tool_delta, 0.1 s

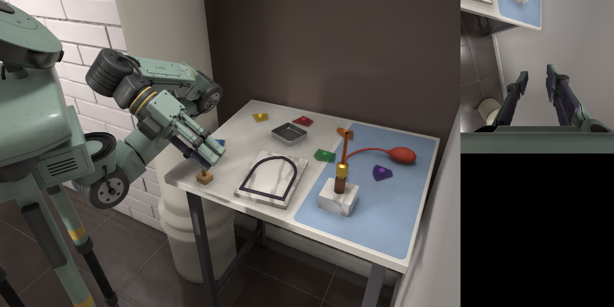R -74 403 561, 71 64 -30, 55 -76 -35, 34. Base. Camera 698, -4 58 82, 100 7 0

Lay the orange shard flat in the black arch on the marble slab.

R500500499500500500500 B533462514
